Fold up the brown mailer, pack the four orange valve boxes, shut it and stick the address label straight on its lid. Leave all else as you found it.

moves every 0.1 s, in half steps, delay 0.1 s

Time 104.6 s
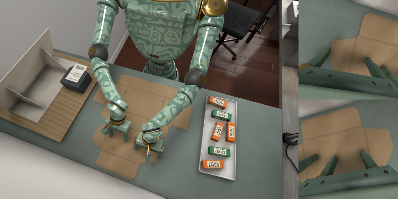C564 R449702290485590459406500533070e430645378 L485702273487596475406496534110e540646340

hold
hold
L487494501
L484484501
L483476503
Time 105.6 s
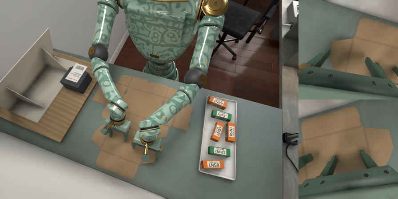C564 R449702290485590459406500533070e429645378 L483694273487596475406496534110e540644339

L459470513507502515500
L462472512507500517500
L489476502507500517500
L528488488507502515500
L566518473504502512500
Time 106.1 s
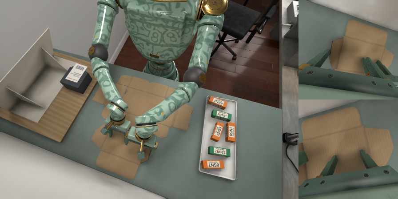C564 R449702290485590459406500533070e430645378 L477685276478595479407486534110e539642338

L582550467503500510460
L562572475505500511500
L531572488503500510460
L494546501503500507479
L473514508503500507500
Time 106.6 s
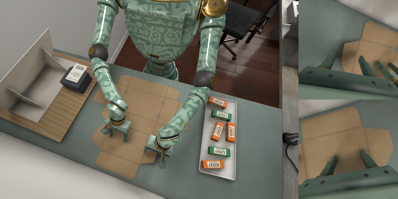C564 R449702290485590459406500533070e429645378 L491697270469593482409476534068e551649338

L473490508503500510500
L486478502507500515500
R502520501 L492474501508500520500
L489472502509500526500
L485474504512500528500
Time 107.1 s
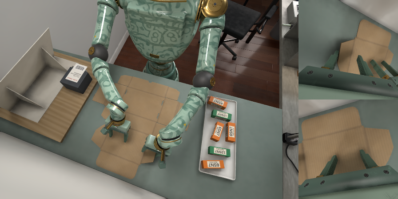C564 R449702290485590459406500533070e430645378 L487696272460590486412466533056e551649339

L488478506514502529500e514498498
L508502520523508523500
L526528536532516518476
L516540546531518508500
L496538547526518499461
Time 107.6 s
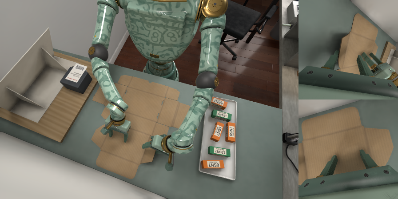C564 R449702290485590459406500533070e430645379 L488693276439579504425440528055e554650339

L491524530513512495500
L495510511505504496484
L500504500
hold
hold
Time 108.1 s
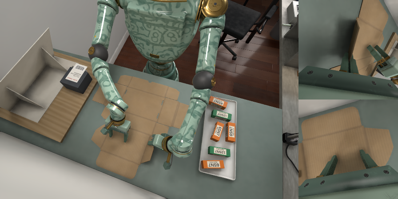C564 R449702290485590459406500533070e429645379 L488699283441579518426438527002e550648338

R506484519501496498500
R510452541498492499500e438500518 L496498499500500500504
R511450571494488501500 L497498500500500500500
R517474600492482501500 L500498503
R521494613492480501500
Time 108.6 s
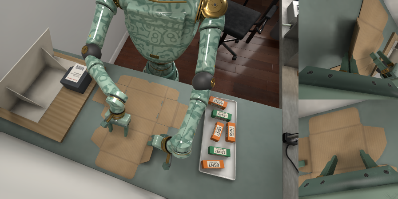C564 R450695298487589457404500528070e419646383 L487699283441578519426438527002e550648338

R519500614492480501500
R521500613492480501500
R521498613492480501500e444516558
R522498614492480501500e450512557
R522500614492480501500
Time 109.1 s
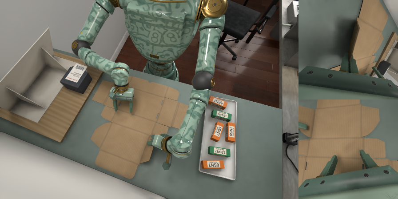C564 R456694327495585447401501510070e400653399 L487699283441578519427438527002e550648338

R521498613492480501500
R520502610492480501500 L502498501496500502500
R516520585494484501500 L502484504486502517500
R512538560497490500500 L506466509474502533500
R509542536497494500500 L513454516466510542500
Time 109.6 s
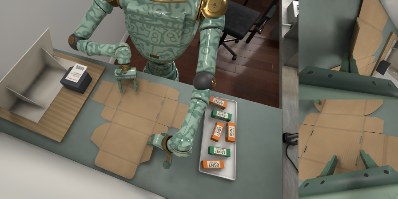C564 R460694353504581441400500494070e392658414 L487698283439578517428437529002e553652340

R504536518 L514448522463520545500
R499524504 L514446529459528544500
L513450536455534539500
L516454546454538531504
R499516502504500501500 L517458552451538524500
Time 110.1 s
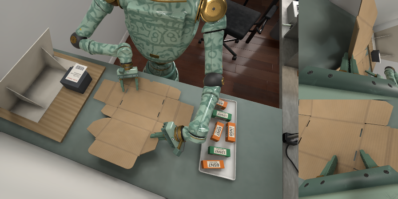C564 R462701359506579439400500490070e391661420 L491684289414550505463431563003e569667350

L518464557446538518500
L519470560444536514500
L519478563441534510500
L521484564439532506500e519526538
L519494563439532503500
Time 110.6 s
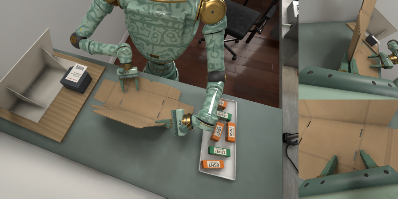C564 R462701359506579439400500490070e391661420 L496675301408538508493463593003e577675360

L516500558440532502500
L515506555440532502500
L513512554440534502500
L513516548442534496500e503512524
L508516540444536490500
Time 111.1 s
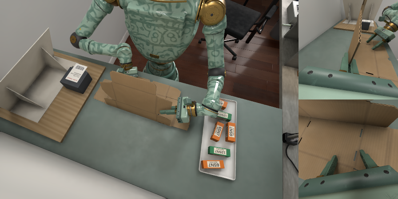C564 R462701359507579439400501491070e391661420 L503674317408537511521524595003e581681371

L503516534446538483500
L498516530448538480500
R499516502 L498518528451534480500
L497518525455530478500
L497518522459526476500
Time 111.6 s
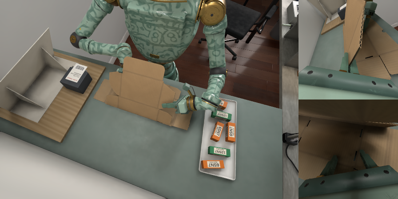C564 R462701359507579439400501490069e391661420 L506677324416551518549558565003e583680371

L497516522459524476500e495498494
L494514518467518481500
hold
L488506506495500497500
hold
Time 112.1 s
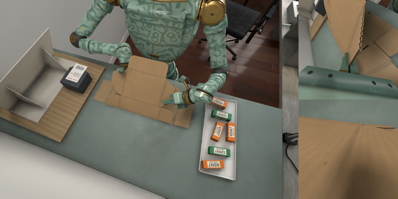C564 R462701359507579439401500489069e390660420 L508681329430570515571564529003e584679369

L487504505498498499500
hold
L483500496510492503500
L480490483533480506500
L478482472549470507500
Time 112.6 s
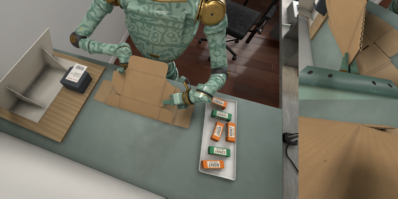C564 R461701359507579439401501490069e391660420 L507680328429569517570563534003e584679369

L481480464554466504500
L481482462554464499500e488482469
L480484459553464494500e484480467
L480488456554464489500
L481490455554466487500
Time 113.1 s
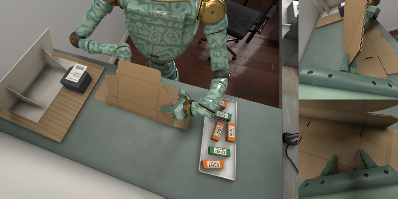C564 R461701359507579439400501490069e390660420 L503675319422556527553537577003e583673361

R501502496508504503500e508496479 L479494453553468484500
R501476488516508502500 L480498452551470480500
R500462473527516500500 L481500450552470478500
R499474460538526498500 L484502450553472477500
R499488453547530496500 L489502460540478482500
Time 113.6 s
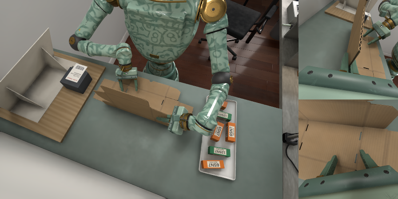C564 R461696355503587451400503499070e393658413 L498674307422553534531487594003e578664350

R499494453551532494500 L495500479519488491500
R500496456552534493500
R503498458551534494500
R503512468541524495500
R501534481522514496500
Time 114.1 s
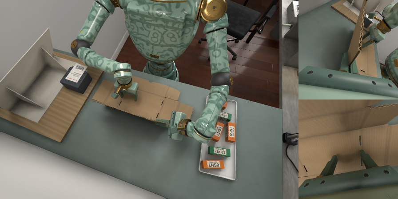C564 R461696343499600494405500530070e404648392 L497674303423553535523472593003e575659345

R499544492 L499500502
R498538499
R500524503
R499518504
hold
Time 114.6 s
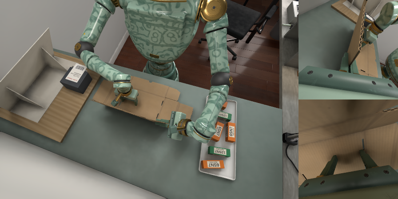C564 R461702340501600499406501534070e408650391 L497675303423554535523472593003e575660345

hold
L497494498502502501513
L495492497
L493492495500504500500
L502494494500504497500
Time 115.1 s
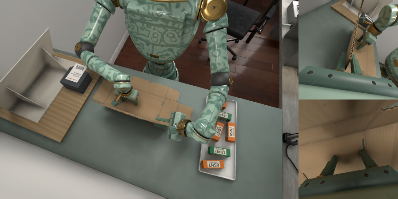C564 R461703341500600500406500534070e408650391 L497674303423553536524472593016e574659345

L539488483496506488500
L579482478492506477500
L593486500487506474500
L582496533483504476500e578498521
L560508567479500478500e586520544
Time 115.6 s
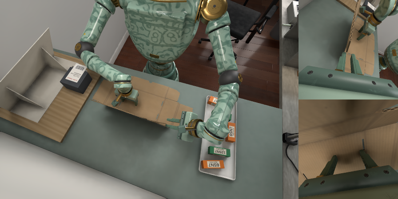C564 R461703341500600500406500534070e409650390 L509671300433565536525474593016e581652342

L541518591478498479485e586524556
L522522604483504478500e566512545
L509524609490512476500e544502528
L494524609497516473500e519496508
L482524608500518473500
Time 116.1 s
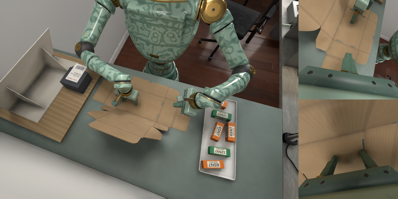C564 R461703341500600500406500534070e409650390 L519675323449582525523485596000e599655353

L474526606501520471500
L470528604501520471500
L467530602498516472500
L463534597494514471500e434508473
L461538590489512470500
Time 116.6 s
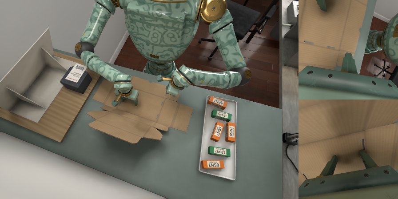C564 R461703341500600500406500534070e409650390 L513682351476593529534480592000e594654348

L456542586486508471500
L455546581485506472500
L458548573486506475500
L474552548490504483500e429524506
L488552521e475538524
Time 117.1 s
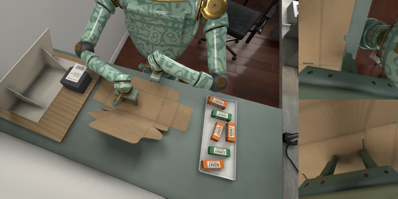C564 R461703341500600500406500534070e409650390 L502693373504598518536482592000e568655342

L497542508e501536526
L499528502e507524517
L500514500e505514511
L501506498500500500500
hold
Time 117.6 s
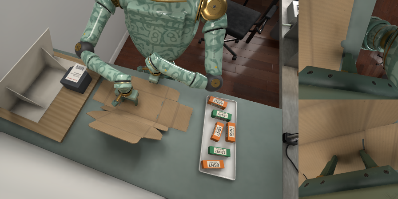C564 R461703341500600500406500534070e409650390 L501702376506598516536482592000e565662346

hold
R500516503 L497504490
R500520503 L494504484
L492504477
L492502477
L494502481
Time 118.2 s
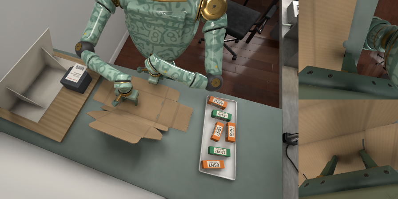C564 R461703341500600500406500534070e409650390 L500702375507598517536481591000e565662346

hold
hold
L495492489
L495482487
L493470485492500504500
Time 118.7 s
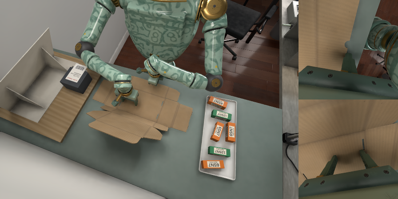C564 R461703341500600500406500534070e409650390 L500701374507598517536481591000e565661345

L493462483485500507500
L489456475479500509500
L484452467475498511500e488464479
L478452452480498508500e489468480
L473460442491500509500e496476488
